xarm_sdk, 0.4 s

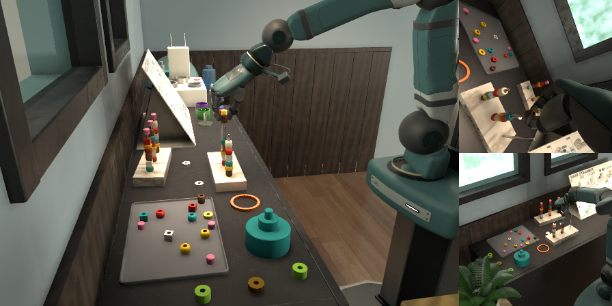R 533 -187 172, 2 -34 -94, 100 6 0, 3, tips 16 34 124, 16 61 125, 7 45 63. Base. Camera 802 690 454, -28 -88 -39, -95 31 0
arm.set_servo_cartesian([532.6, -186.5, 172.2, 179.9, 20.0, 93.3])
arm.set_gripper_position(31)
arm.move_thumb(15.6, 34.2, 124.2)
arm.move_index(15.8, 61.0, 125.2)
arm.move_middle(6.7, 44.5, 62.8)
base.move(0.0, 0.0, 0.0)

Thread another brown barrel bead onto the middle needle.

arm.set_servo_cartesian([531.1, -186.4, 168.3, 179.9, 20.0, 93.3])
arm.set_gripper_position(0)
arm.move_thumb(17.1, 44.8, 121.2)
arm.move_index(17.5, 51.6, 122.2)
arm.move_middle(6.7, 44.5, 62.7)
